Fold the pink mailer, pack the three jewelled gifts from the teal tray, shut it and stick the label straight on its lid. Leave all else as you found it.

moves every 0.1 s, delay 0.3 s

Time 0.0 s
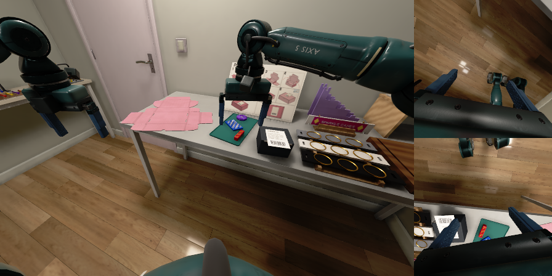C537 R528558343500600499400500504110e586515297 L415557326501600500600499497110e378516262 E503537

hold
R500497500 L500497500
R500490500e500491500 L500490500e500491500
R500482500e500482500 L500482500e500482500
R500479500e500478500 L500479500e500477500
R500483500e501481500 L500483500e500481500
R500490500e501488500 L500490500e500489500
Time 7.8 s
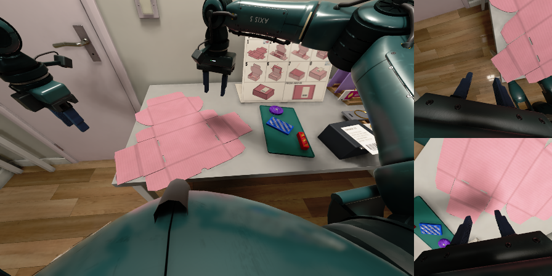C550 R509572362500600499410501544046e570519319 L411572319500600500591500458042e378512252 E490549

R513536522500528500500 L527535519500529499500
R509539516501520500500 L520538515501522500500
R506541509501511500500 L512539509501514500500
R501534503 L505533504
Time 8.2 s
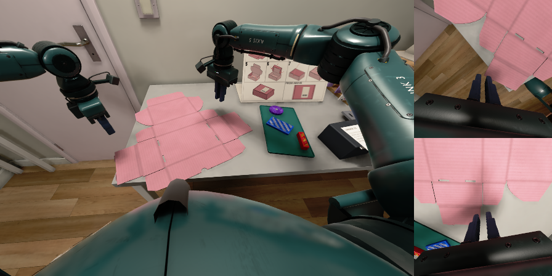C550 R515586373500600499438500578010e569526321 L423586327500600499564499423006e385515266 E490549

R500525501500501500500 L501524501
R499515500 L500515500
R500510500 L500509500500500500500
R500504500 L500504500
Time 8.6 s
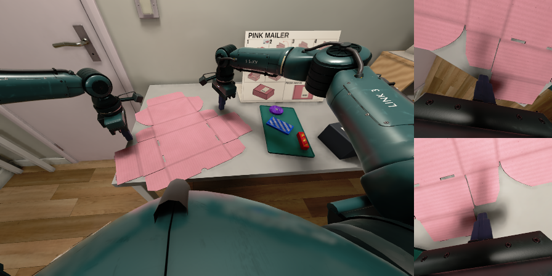C550 R518602377500600500455500589000e567534322 L429601332500600499545500411000e389522274 E490549

hold
hold
R498502497 L503503498
R496502493 L505502497
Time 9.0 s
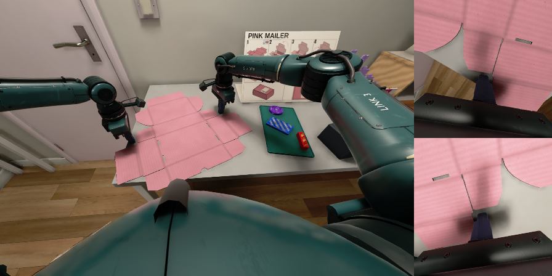C550 R518606377500600500455500589000e566536322 L429605332500600500545500411000e389524275 E490549

R498502487500501500500 L507502497500502500500e503496502
R502502482500504500500 L507502498500504499500
R509502477499507500500e521491496 L506502499499507499500
R513502473499508500500 L505502500499509500500
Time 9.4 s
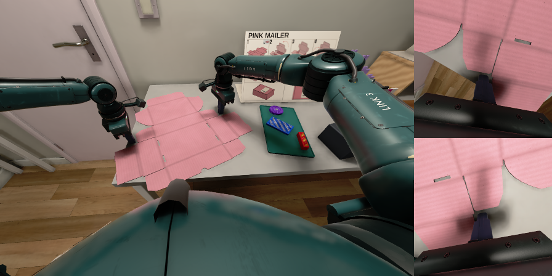C550 R518606376500600501455500589000e567536322 L429605332500600500545500411000e389524274 E490549

R515502470499509500500 L505502501500510500500
R514502470499510500500 L506502502500510499500
R514502470499510500500 L507502502500510499500
R513502471499509500500 L507502502500509499500
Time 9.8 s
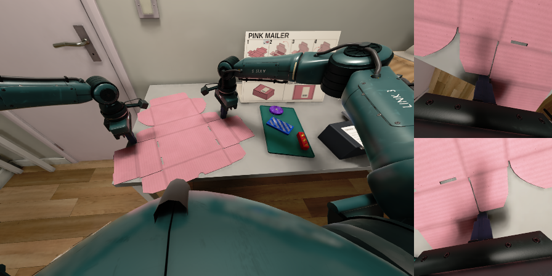C550 R521606367500600501464499593000e575533321 L431605332499600500536500407000e390523275 E490549

R511502475499508500500 L507502502500508499500
R508502483499506500500 L505501503500506499500
R507497497 L499497506
R507493508 L494492510500501500500
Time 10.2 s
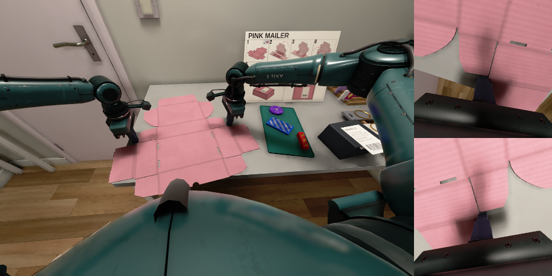C550 R526606355500600501477499597000e586530317 L432605333500600500523500403000e391524276 E490549

R504492510 L493492508
hold
hold
hold
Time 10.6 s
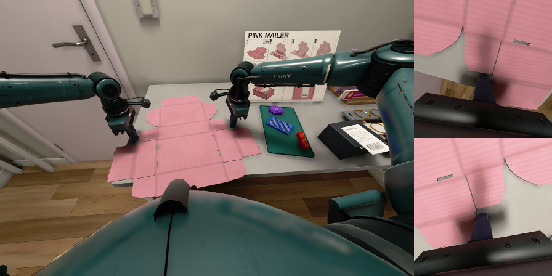C550 R529604354500600500481500598000e590529315 L431603335500600500519500402000e391524277 E490549

R499488499501499500540 L500491500500500500540
R497477496502496499540 L501482503500499500540
R491476488506486497540 L505479513500496500540
R485485480509476494540 L509483525499492500540e520493516
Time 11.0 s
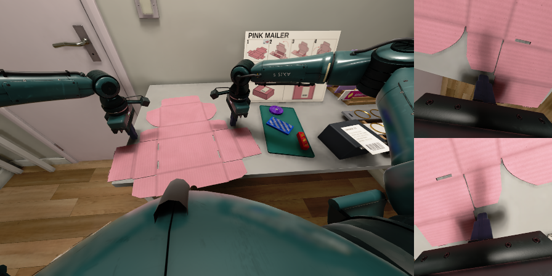C550 R529604354500600500481500598000e590529315 L431602336500600500519500402000e391524277 E490549

R481494477511470493540 L512492534498489500540e529499524
R479498476512470493540 L514499539499488499540e533506527
R478499475512470494540 L514504540499487499540
R478499475511470494540e486488503 L514504540500487500540
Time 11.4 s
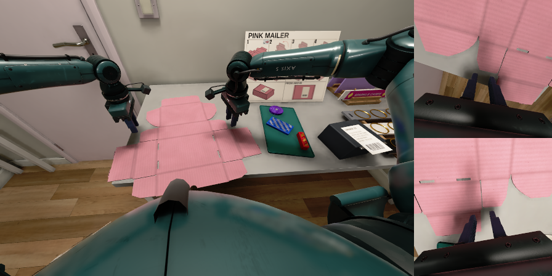C550 R525595349504599510458492590034e590524314 L433594343500600499526499404030e395521279 E490549

R479499476511470493540 L514504540500487500540
R478499476512470493540 L513505538500488500540
R477499475512470493535 L510513528500491500540
R477499475511470493500 L506521516500495500500
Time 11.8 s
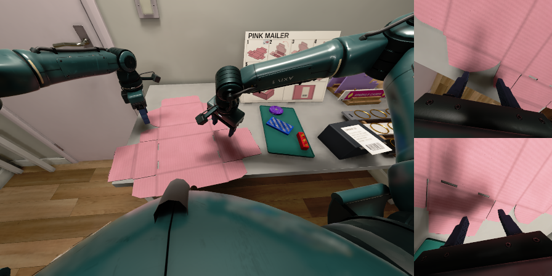C550 R516595339504596529423485562070e585520315 L439596359501600497543497410066e409526291 E490549

R477498475511470494500 L502521507
R477498475511470494500 L500515503
R476499474512470494500 L500509501
R476501474512471493500 L500507500
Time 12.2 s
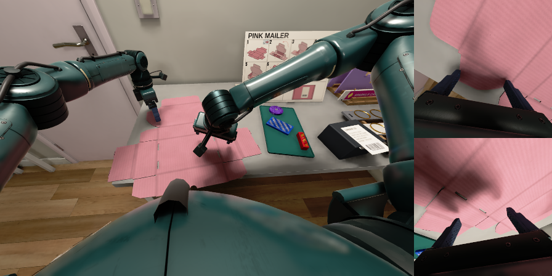C550 R507594328497589546403486520106e577517317 L442602369502600496553496416102e426535298 E490549

R479510477510474494500e469499503
R484521482507479496500
R491527490504488498500
R496525497
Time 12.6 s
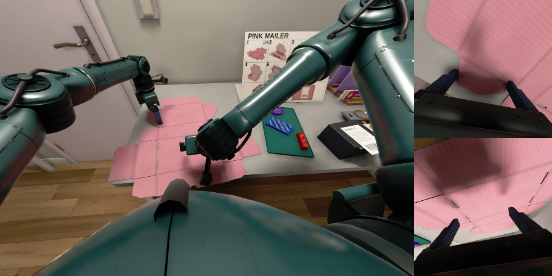C550 R497594318483581556403496476110e566515319 L442605370502600498553497416109e427538299 E490549

R499518501
R500511501
hold
R501509501
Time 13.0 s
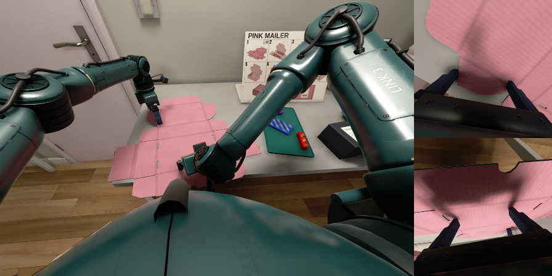C550 R493604314476578557408500462110e557520321 L442604370502600498554497416109e427537299 E490549

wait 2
L501503498
L502501495
L503500493
L503499493
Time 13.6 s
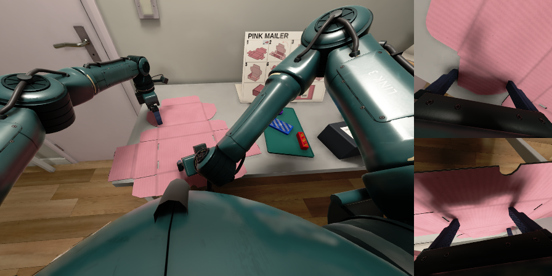C550 R493604314476577559408500462110e556521321 L442604370502600498554497416109e427538299 E490549

L504495494499500498500
L504490494500500496500e490488498
L505484494501501495500
R500509502 L505479493501502493500
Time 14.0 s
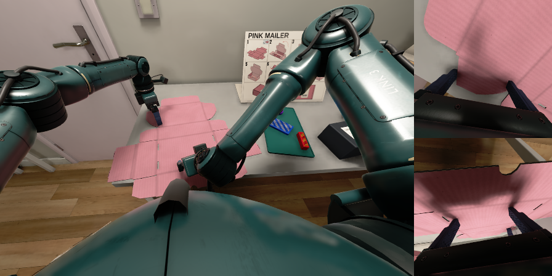C550 R494603314476578558408500461110e557520321 L442604369501600499554498416110e424536298 E490549

L505472489502503491500
L505466486502503491500
L507461481501502494500
L508458476499501496500e479474483
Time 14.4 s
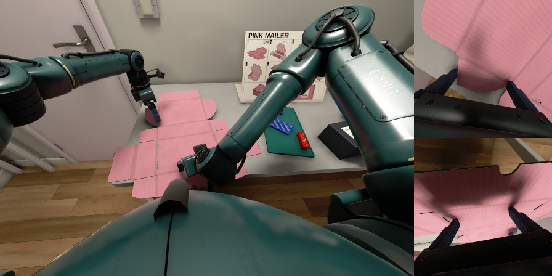C550 R494603314476578558408500461109e557520321 L442597368507600503553499415110e418530296 E490549

L509458470499501495500e477473480
L509460466500503494500e473477475
L505465462502511490500e465487470
L499470460504519487500e461496466
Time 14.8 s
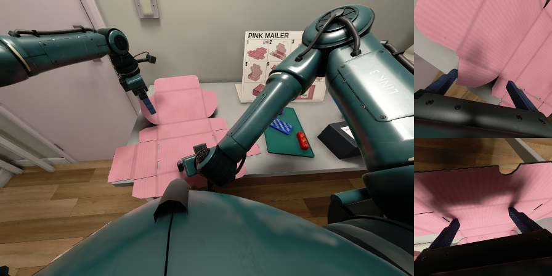C550 R494604314476578558408500461109e557521321 L443581362514599507552499414110e408521289 E490549

R500509502498501499500 L499473454503520489500e464498465
L503476452501516494500e472497469
L503485468500509497500e484497481
L501495487
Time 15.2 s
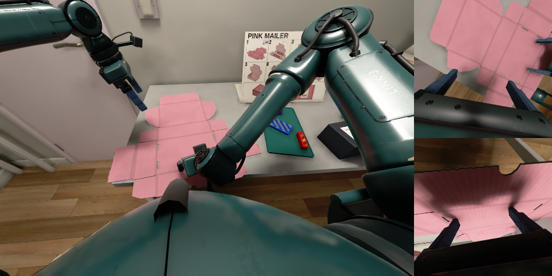C550 R493604314475578558408500461109e557521321 L446567347527596508539497408110e394515277 E490549

hold
hold
hold
hold
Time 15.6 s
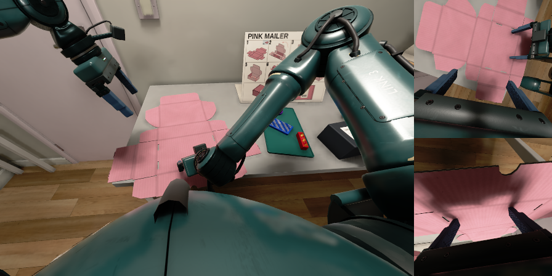C550 R493604314476578558408500461109e557521321 L447560334534594506525497403110e387514269 E490549

L499501502
hold
hold
hold
L498509511499498503500
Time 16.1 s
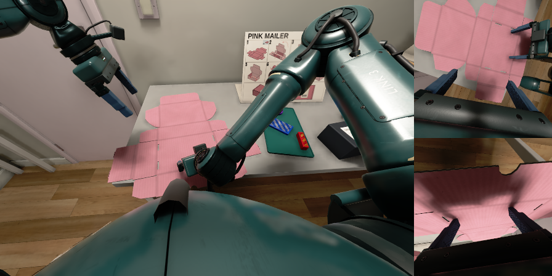C550 R493604314476578558408500461109e556521321 L446560333534594505525496403110e387514269 E490549

L497518522498495505500
L495528534497492507500
L493533540496490509500
L493536543496490510500e536507534
L494536545496489511500
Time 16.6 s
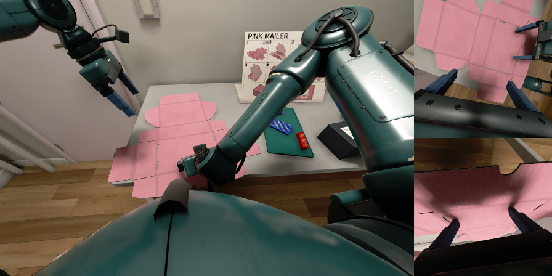C550 R493604314476578558408500461109e556521321 L446563338530595505528496404110e389515272 E490549

L493536545496489511500
L493537543496490510500
L494539535498492508500
L497541524499494506500
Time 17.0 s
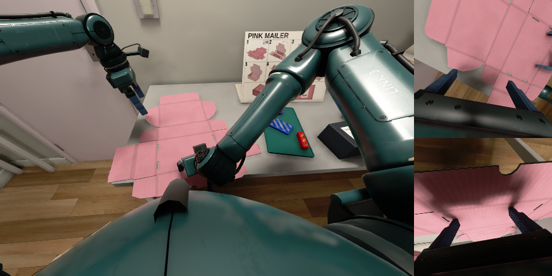C550 R493603314476578558408500461109e557520321 L443577354517599502542495409110e403518285 E490549

L497537513
L499530506500499501500
L499520502
L500512501
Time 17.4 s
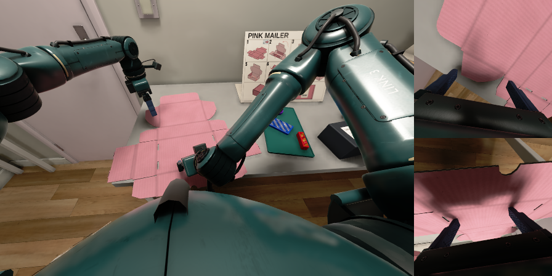C550 R493603314476578558408500461109e556520321 L441592368505600499553496415110e421530297 E490549

L499505501
hold
L500501501
hold
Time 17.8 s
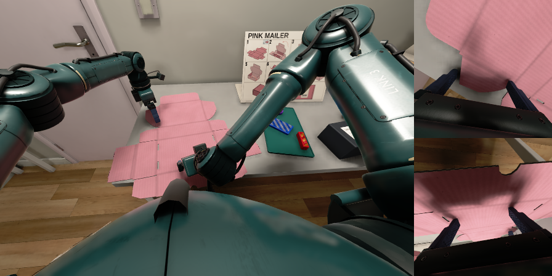C550 R493603314476578558408500461109e557520321 L441601369505600499554496416110e423536298 E490549

L500502501
L502506498499500502500
L505510496498500503500e506498501
L506508494e501496500
L504502495
L504497495500500498500
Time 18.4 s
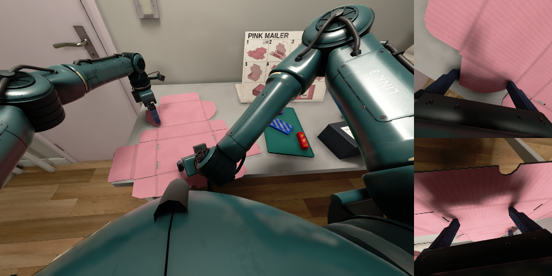C550 R493603314476578558408500461109e557520321 L441602369504600499554497416110e423536298 E490549

L504491495500500496500
L504485494501501495500
L504480493502501493500
L504473490502502492500
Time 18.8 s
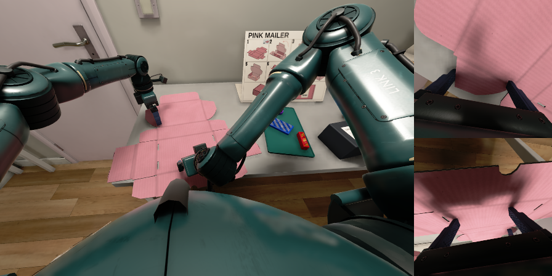C550 R494603314476578558408500461109e557520321 L442603368502600499554498416110e423534297 E490549

L504467488503503491500
L504461483e476475484
L506458479500500496500e480472483
L507457474500499496500
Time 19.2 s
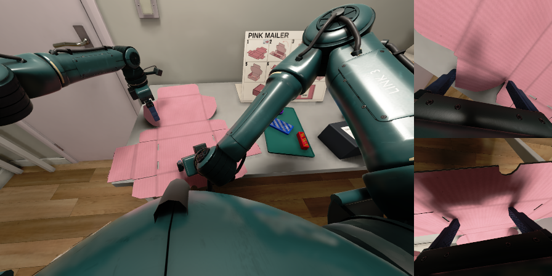C550 R494603314476578558408500461109e557520321 L442594366510599504553498415110e414528294 E490549

L507460469502502494500
L503465465504511491500
L499470462505519488500
L500474456503520490500e466497466
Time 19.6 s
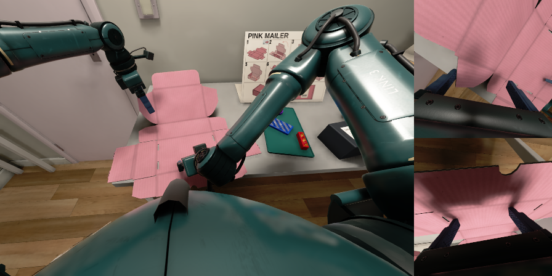C550 R493604314476578558408500461109e557521321 L444577358516598506552497415110e405518287 E490549

L502477453501515494500e474494469
L503486468500508497500
hold
L500501500499501500500
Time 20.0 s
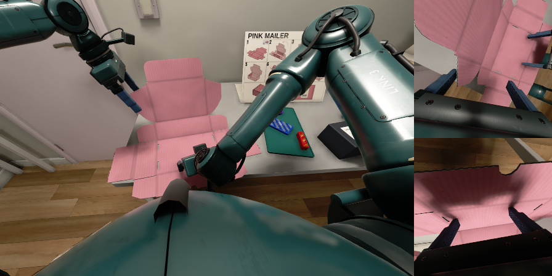C550 R494604314476578558408500461109e557521321 L445564341531595508533497406110e390515273 E490549

hold
L500502501499500500460
L500504502495501496460
L500506501491503493460
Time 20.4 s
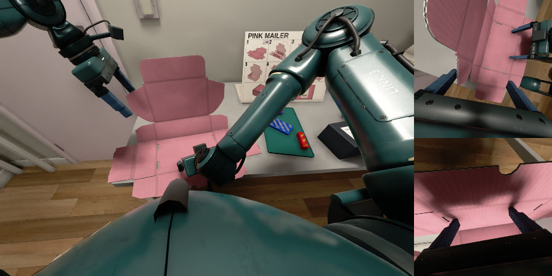C550 R493604314476578558408500461109e557520321 L446560333534594506526497403110e386514268 E490549

L500509501495503494460
L501510502501501496460
L502511502504500498460
L502511502505500498460
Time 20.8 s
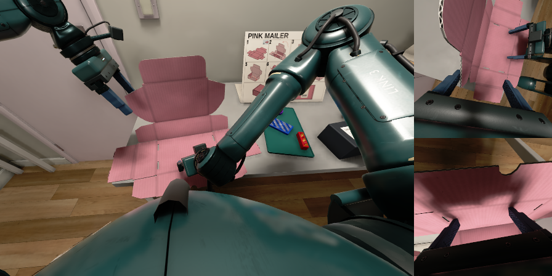C550 R493604314476578558408500461109e557521321 L446561333538592500524490403089e387516270 E490549

L502511502505500498460
L501510503504500498460
L502510504504500498464
L502510504505500498500
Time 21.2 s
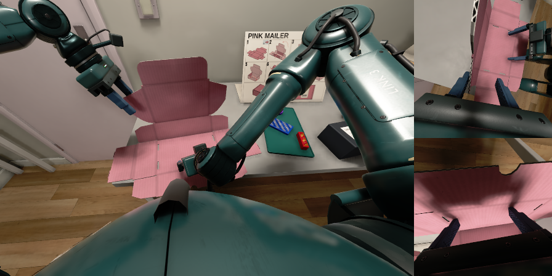C550 R493604314476578558408500461109e557521321 L447565334542591503522493403053e385519268 E490549

L502510504505500498500
L501509504505500498500e496502495
L502507504505500498500
L502505502505501497500
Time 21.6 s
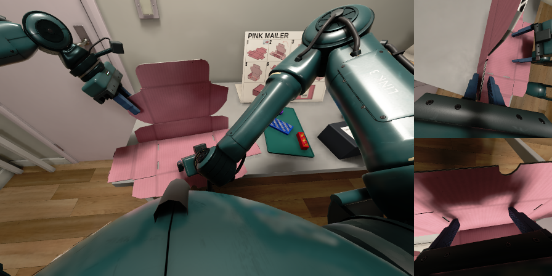C550 R493604314476578558408500461109e557520321 L447568335544589510523500403017e383522267 E490549

L503501494508501495500
L505499484511501492500
L506499477513502491500
L506501474514503491500
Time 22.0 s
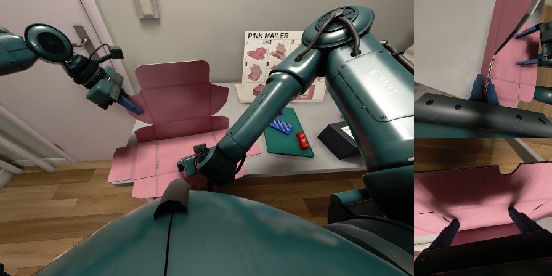C550 R493604314476578558408500461109e557520321 L448570336547586517523507403006e381523264 E490549

L506504473515503492500
L506508473515503493500
L506511475514504494500
L506514476513504494500
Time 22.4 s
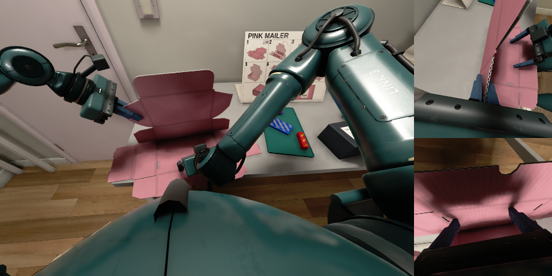C550 R493604314476578558408500461109e557520321 L450570328557576531522522405006e374528252 E490549

L505516479511505493500
L505518481509505493500
L504518485508505494500
L503518489506505496500
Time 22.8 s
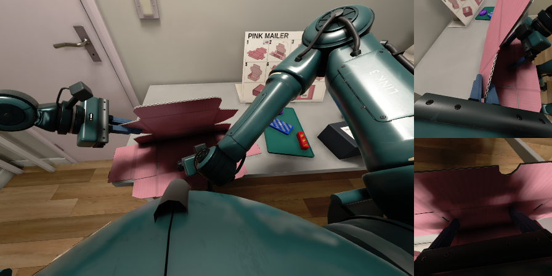C550 R493604314476578558408500461109e557521321 L453573318564562545521542412007e369535236 E490549

L501514495502504497500
L500510500499502499500
hold
hold
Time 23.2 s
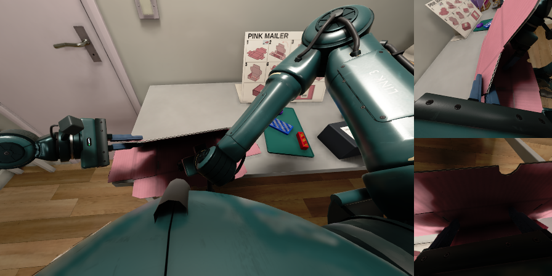C550 R493604314476578558408500461109e557521321 L454578311572549550520554418008e367539227 E490549

L497497515487499502512
Re498504501 L493487529475496504500e505483540
L489482545465496505500
L488481552462497503500
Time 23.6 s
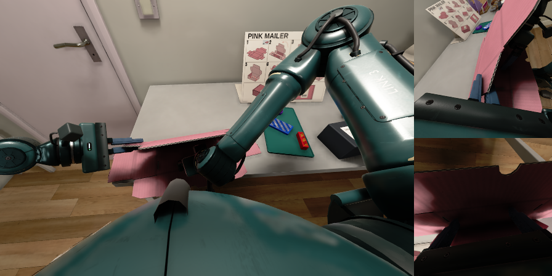C550 R493604314476578558408500461109e556521321 L455579310573547550520555419007e367540226 E490549

L489487550463499499500
L490495546467500496500
L489502540470500494500e532500555
L482508533473499494500e531505546
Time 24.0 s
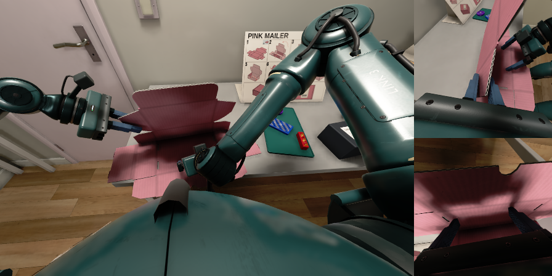C550 R493604314476578558408500461109e556520321 L451572325569567528522518404019e371532247 E490549

L475512526475499495500e530512538
Re499504501 L467515516479499496500e524523528
L459517504484499497500e513523514
L461516497491499498500e504518505
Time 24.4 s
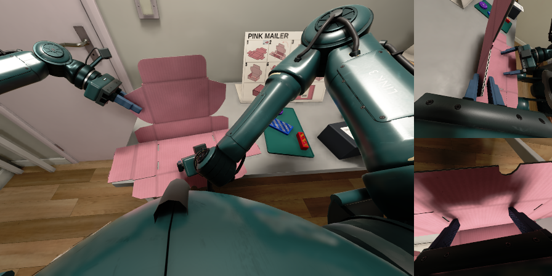C550 R493604314476578558408500461109e556521321 L446571341574567497521473406019e384532271 E490549

L479508498496500499500e502507502
L494503500
hold
hold
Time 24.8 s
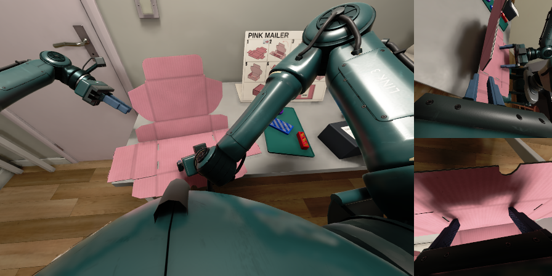C550 R494604314476578558408500461109e557520321 L431577344578560483519450415019e391540278 E490549

hold
L496513500507502502480
L493527499514504504500
L495539498520506506500
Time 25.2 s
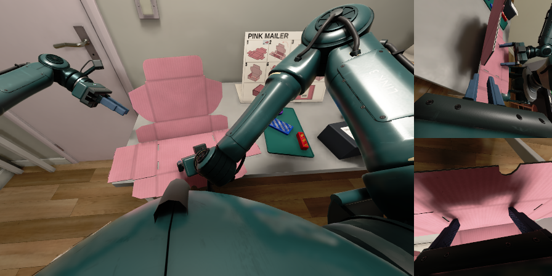C550 R493604314476578558408500461109e556520321 L430577343578560482519450416019e391541279 E490549

L502544499522507506500
L518535503515505504500e495509493
L531522504507501502500e501506500
L527507491508497500500e487500484
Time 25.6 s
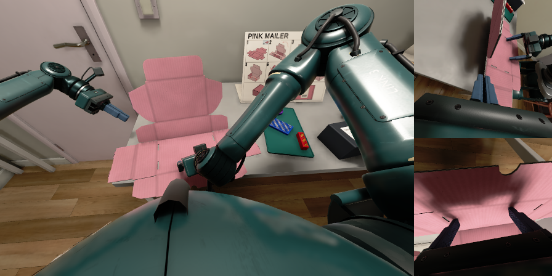C550 R493604314476578558408500461109e556520321 L428586343574566489517466408000e387543274 E490549

L513499474513495499500e470498458
L507494466517492499500e465496445
L514495468519489501500e472495447
L523497473518487502500e480492456
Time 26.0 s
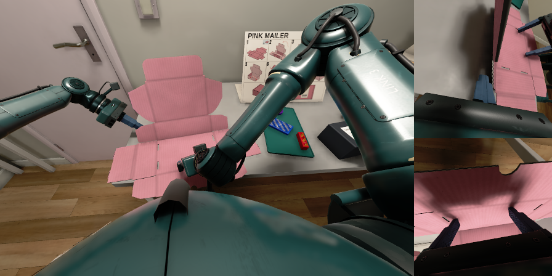C550 R493604314476578558408500461109e556520321 L438596342571571499515483403000e384546270 E490549

L530498480516486502500
L534500489513488503500
L533502498511491504500
L531503504510495506500
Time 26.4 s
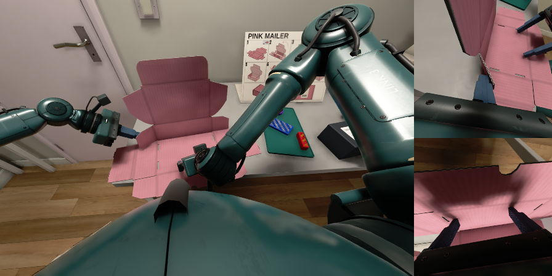C550 R494604314476578558408500461109e556520321 L443595329567569528530509405000e372544249 E490549

L527506510509499508500
L524509516508502509500
L519513519505505509500
L513513519502506508500
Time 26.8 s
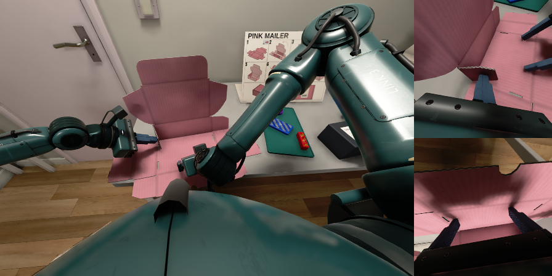C550 R493604314476578558408500461109e556520321 L457595327557566548542527413000e372542250 E490549

L506502510497504506500
L501486499493501504500
Re499506501 L499471492489500504500e503473505
L500465489487501505500
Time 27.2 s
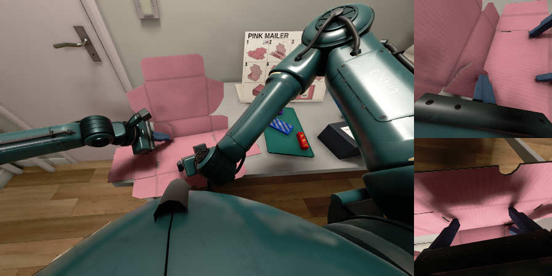C550 R493604314476578558408500461109e556520321 L465599334552569550533539414000e378543262 E490549

L500468490488501504500
L500476492490501503500
L500487496
L500496499
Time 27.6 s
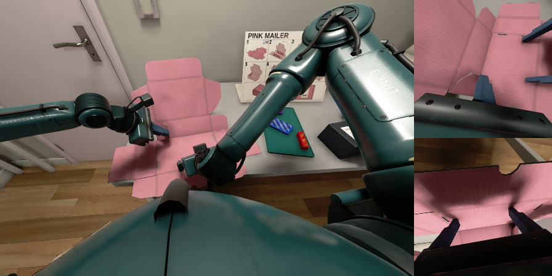C550 R493603314476578558408500461109e556520321 L465589331548578540529528409000e380534265 E490549

L499501500499500500500
hold
hold
hold
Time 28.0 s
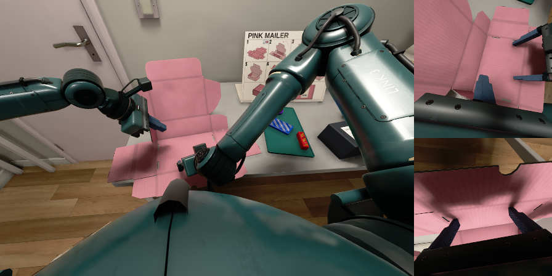C550 R493603314476578558408500461109e556520321 L466582329546583532528521406000e381530266 E490549

R505497499496508502460 L506504502498500501536
R509486495494516504460 L514507502495501502500
R511481490490527508460 L522510501491501504500
R510483485487535511460 L526512500489502505500
